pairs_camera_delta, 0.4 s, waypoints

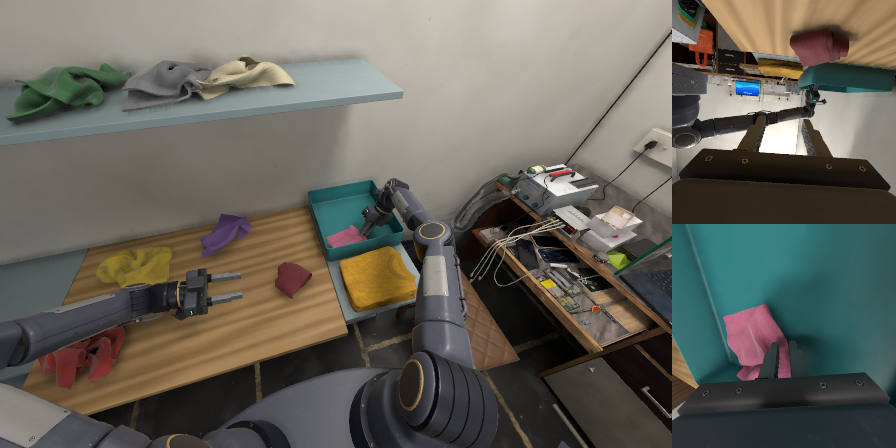R 118 32 1006, -45 70 56, 85 14 51, 14. L -273 169 675, 92 -7 39, -33 -69 64, 52. Base. Camera 1572, 0 -68 -73

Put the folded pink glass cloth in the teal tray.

R: position x=+4 y=-17 z=-17 rotation rx=+1.0 ry=+1.5 rz=-1.0 | L: position x=+0 y=+0 z=+0 | base forward=+0 left=+0 turn_left=+0.0
